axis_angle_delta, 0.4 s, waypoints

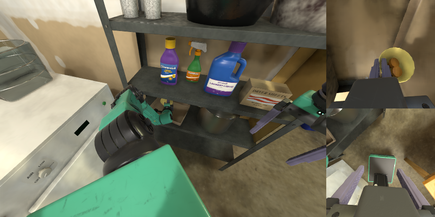R 388 47 443, 0 0 -100, 0 -100 0, 80. L 416 605 112, 53 81 -24, 2 -30 -95, 4. Camera 89 72 707, 31 59 -75, 89 -46 0

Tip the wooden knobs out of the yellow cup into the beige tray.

right position: 0.0 0.0 0.0; rotation: 0.80 -0.54 -0.24 0.1
left position: -0.2 0.9 -0.1; rotation: 0.93 0.36 -0.04 13.9; gripper: 0.0
